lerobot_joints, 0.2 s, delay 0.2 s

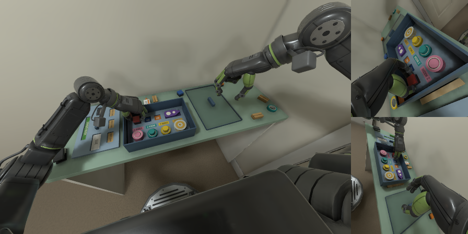R joints 117 87 -87 127 110 -76 -1, 342 -279 1000, 0 -1 -100, 70 71 -1, 43, tips 15 18 124, 24 76 125, 6 76 125, -10 40 66, -21 39 59. L joints 54 30 -46 106 72 -86 -34, 459 66 838, 20 9 -98, -1 100 9, 25, tips 15 -27 124, 24 -67 125, 6 -67 125, -10 -43 56, -22 -42 51. Torso joints 304. Base. Head -15 52. Camera 94 -21 1266, 60 -16 -79, -27 -96 0
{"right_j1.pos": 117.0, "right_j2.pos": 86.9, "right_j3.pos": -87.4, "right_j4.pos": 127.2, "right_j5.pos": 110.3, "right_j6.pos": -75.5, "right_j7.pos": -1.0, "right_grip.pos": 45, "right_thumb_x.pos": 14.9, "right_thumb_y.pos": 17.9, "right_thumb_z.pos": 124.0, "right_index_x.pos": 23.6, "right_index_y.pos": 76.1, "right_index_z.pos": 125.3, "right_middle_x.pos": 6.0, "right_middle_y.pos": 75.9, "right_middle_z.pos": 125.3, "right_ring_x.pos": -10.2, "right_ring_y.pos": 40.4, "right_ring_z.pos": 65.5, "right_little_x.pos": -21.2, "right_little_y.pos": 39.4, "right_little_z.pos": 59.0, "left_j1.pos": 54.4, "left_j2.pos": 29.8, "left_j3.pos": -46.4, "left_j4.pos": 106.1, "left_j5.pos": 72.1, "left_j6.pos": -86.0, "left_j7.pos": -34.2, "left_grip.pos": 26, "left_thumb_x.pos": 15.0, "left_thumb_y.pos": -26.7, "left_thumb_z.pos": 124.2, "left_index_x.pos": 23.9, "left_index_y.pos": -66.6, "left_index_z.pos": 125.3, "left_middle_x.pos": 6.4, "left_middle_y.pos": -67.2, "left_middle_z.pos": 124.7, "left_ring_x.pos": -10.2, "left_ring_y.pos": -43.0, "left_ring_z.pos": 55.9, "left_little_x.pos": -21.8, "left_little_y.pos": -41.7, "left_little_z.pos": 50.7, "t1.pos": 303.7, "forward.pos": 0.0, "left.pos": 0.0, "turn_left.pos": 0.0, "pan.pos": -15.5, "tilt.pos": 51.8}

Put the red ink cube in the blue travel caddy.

{"right_j1.pos": 117.0, "right_j2.pos": 86.9, "right_j3.pos": -87.4, "right_j4.pos": 127.2, "right_j5.pos": 110.3, "right_j6.pos": -75.5, "right_j7.pos": -1.0, "right_grip.pos": 44, "right_thumb_x.pos": 14.7, "right_thumb_y.pos": 18.0, "right_thumb_z.pos": 124.0, "right_index_x.pos": 23.5, "right_index_y.pos": 76.7, "right_index_z.pos": 125.0, "right_middle_x.pos": 6.0, "right_middle_y.pos": 75.9, "right_middle_z.pos": 125.2, "right_ring_x.pos": -10.3, "right_ring_y.pos": 40.4, "right_ring_z.pos": 65.6, "right_little_x.pos": -20.8, "right_little_y.pos": 39.5, "right_little_z.pos": 59.1, "left_j1.pos": 53.7, "left_j2.pos": 29.8, "left_j3.pos": -46.5, "left_j4.pos": 105.9, "left_j5.pos": 71.4, "left_j6.pos": -84.9, "left_j7.pos": -34.7, "left_grip.pos": 11, "left_thumb_x.pos": 16.1, "left_thumb_y.pos": -42.8, "left_thumb_z.pos": 120.1, "left_index_x.pos": 22.8, "left_index_y.pos": -58.9, "left_index_z.pos": 123.1, "left_middle_x.pos": 6.0, "left_middle_y.pos": -59.6, "left_middle_z.pos": 122.0, "left_ring_x.pos": -10.5, "left_ring_y.pos": -42.6, "left_ring_z.pos": 55.5, "left_little_x.pos": -21.4, "left_little_y.pos": -41.7, "left_little_z.pos": 50.7, "t1.pos": 303.7, "forward.pos": 0.0, "left.pos": -0.1, "turn_left.pos": 0.0, "pan.pos": -15.5, "tilt.pos": 51.8}
